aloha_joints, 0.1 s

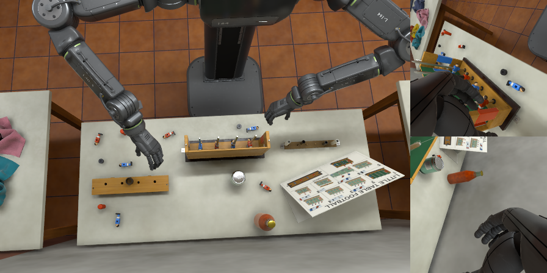R joints 103 82 -123 120 54 -27 -13, 502 -319 988, 50 -28 -82, 50 87 1, 51, tips 12 8 104, 18 71 105, 3 71 105, -10 71 103, -23 73 92. L joints 68 60 -112 129 40 -39 -17, 350 148 842, 37 17 -91, 9 97 22, 43, tips 13 -12 105, 18 -67 105, 3 -67 106, -11 -67 102, -23 -69 91. Torso joints 772. Base. Camera 649 -140 1946, -21 1 -98, 5 100 0
[1.194, 1.049, -1.953, 2.254, 0.697, -0.677, -0.294, 0.53, 0.013, -0.012, 0.105, 0.018, -0.067, 0.105, 0.003, -0.067, 0.106, -0.011, -0.067, 0.102, -0.023, -0.069, 0.091, 1.806, 1.423, -2.140, 2.092, 0.947, -0.468, -0.231, 0.63, 0.012, 0.008, 0.104, 0.018, 0.071, 0.105, 0.003, 0.071, 0.105, -0.010, 0.071, 0.103, -0.023, 0.073, 0.092, 0.772, 0.000, 0.000, 0.000]

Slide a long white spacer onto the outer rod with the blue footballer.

[1.341, 1.079, -2.160, 2.010, 1.281, -0.389, -0.917, 0.54, 0.013, -0.012, 0.105, 0.018, -0.067, 0.105, 0.003, -0.067, 0.106, -0.010, -0.067, 0.102, -0.023, -0.069, 0.091, 1.805, 1.421, -2.140, 2.091, 0.948, -0.468, -0.231, 0.63, 0.013, 0.007, 0.104, 0.018, 0.071, 0.105, 0.003, 0.071, 0.105, -0.010, 0.071, 0.103, -0.023, 0.073, 0.092, 0.772, 0.000, 0.000, 0.000]
